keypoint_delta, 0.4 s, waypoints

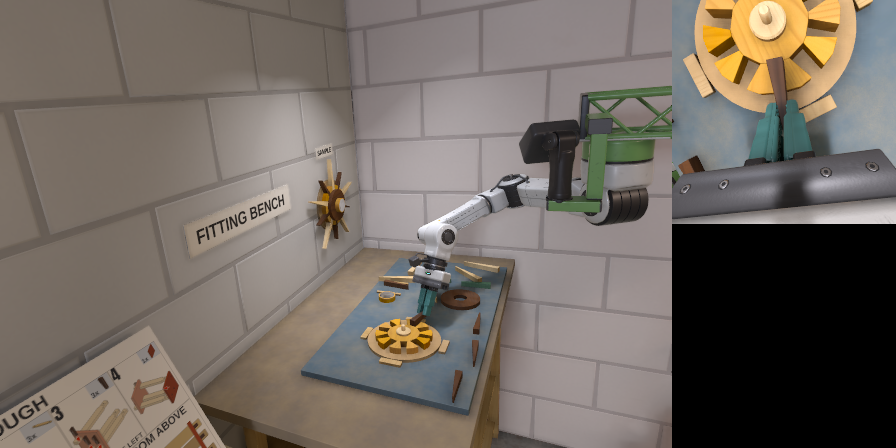R 202 614 1119, -32 89 -33, -71 1 70, 8. Base. Camera 679, -3 28 96, 100 9 0

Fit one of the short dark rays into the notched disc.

R500510500495501505507501494 B500500500
